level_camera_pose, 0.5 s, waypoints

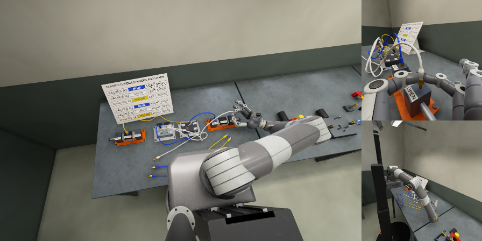R 358 881 514, -90 8 42, 43 1 90, 6, tips 0 -17 158, 30 94 177, 0 12 159, -30 94 176. Base. Head -7 62. Camera 981, 0 88 47, 100 0 0
R590720378410508542543501590006t500500500i500500500m500500500r500500500 B500500500 E500500

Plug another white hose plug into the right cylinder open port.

R590723378410508543543501590000t500507497m500486491 E499500
